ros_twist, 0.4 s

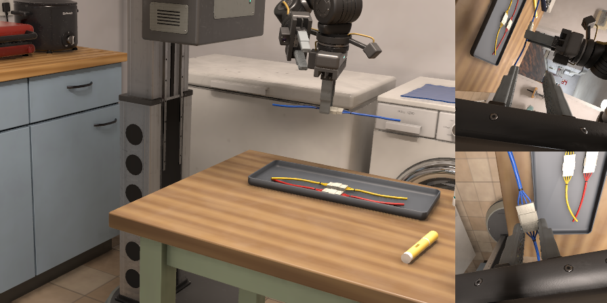R 524 -280 156, -6 9 -99, 21 -97 -10, 21. L 409 -153 232, 53 -76 -38, 22 -31 93, 36. Camera 1032 -1566 442, -48 83 -28, 86 51 4

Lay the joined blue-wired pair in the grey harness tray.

right_twist: {linear: {x: 0.095, y: -0.051, z: -0.148}, angular: {x: -0.17, y: -0.09, z: -0.29}}
right_gripper: {position: 0.000}
left_twist: {linear: {x: 0.001, y: 0.000, z: 0.001}, angular: {x: 0.00, y: 0.00, z: 0.00}}
left_gripper: {position: 0.036}
